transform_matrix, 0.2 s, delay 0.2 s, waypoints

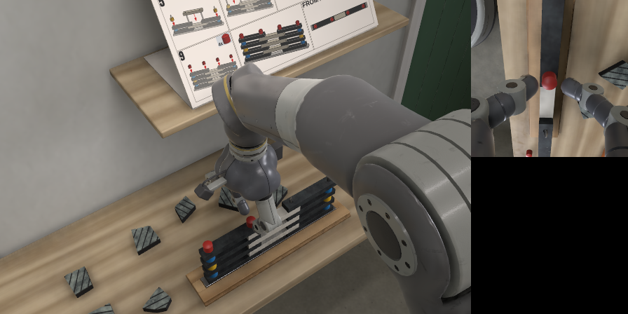R 593 172 141, 2 1 -100, 92 40 2, 25, tips 0 -25 175, 30 102 172, 0 24 178, -30 103 173. Base. Camera 64 249 847, 69 -7 -72, -17 -98 -6
matrix: -0.400 0.917 0.018 0.593 0.917 0.400 0.007 0.172 0.000 0.019 -1.000 0.141; gripper: 0.025; thumb: 0.000 -0.025 0.175; index: 0.030 0.102 0.172; middle: 0.000 0.024 0.178; ring: -0.030 0.103 0.173
base: 0.000 0.000 0.000

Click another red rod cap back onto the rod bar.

matrix: -0.402 0.915 0.017 0.604 0.915 0.402 0.012 0.119 0.004 0.021 -1.000 0.161; gripper: 0.031; thumb: 0.000 -0.029 0.175; index: 0.030 0.123 0.158; middle: 0.000 0.025 0.178; ring: -0.030 0.124 0.157
base: -0.001 0.000 0.000
